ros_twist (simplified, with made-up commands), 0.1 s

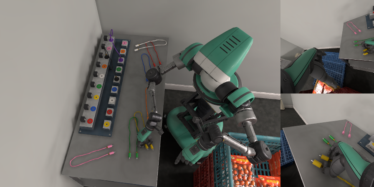R 607 76 2, 3 34 -94, 100 -8 0, 12, tips 18 28 106, 17 67 108, 6 43 74, -10 40 66, -21 39 59. L 519 310 316, 0 0 -100, -100 0 0, 72, tips 15 12 123, 16 -105 124, 6 -43 74, -10 -40 66, -22 -39 60. Base. Camera 846 467 1412, -25 -45 -86, -86 51 -2

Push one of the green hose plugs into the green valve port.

right_twist: {linear: {x: 0.001, y: -0.001, z: -0.004}, angular: {x: 0.00, y: 0.00, z: 0.00}}
right_gripper: {position: 0.012}
right_thumb: {thumb_x: 0.000, thumb_y: 0.000, thumb_z: 0.000}
right_index: {index_x: 0.000, index_y: 0.000, index_z: 0.000}
right_middle: {middle_x: 0.000, middle_y: 0.000, middle_z: 0.000}
right_ring: {ring_x: 0.000, ring_y: 0.000, ring_z: 0.000}
right_little: {little_x: 0.000, little_y: 0.000, little_z: 0.000}
left_twist: {linear: {x: 0.000, y: 0.000, z: 0.000}, angular: {x: 0.00, y: 0.00, z: 0.00}}
left_gripper: {position: 0.072}
left_thumb: {thumb_x: 0.000, thumb_y: 0.000, thumb_z: 0.000}
left_index: {index_x: 0.000, index_y: 0.000, index_z: 0.000}
left_middle: {middle_x: 0.000, middle_y: 0.000, middle_z: 0.000}
left_ring: {ring_x: 0.000, ring_y: 0.000, ring_z: 0.000}
left_little: {little_x: 0.000, little_y: 0.000, little_z: 0.000}
cmd_vel: {linear: {x: 0.000, y: 0.000}, angular: {z: 0.00}}
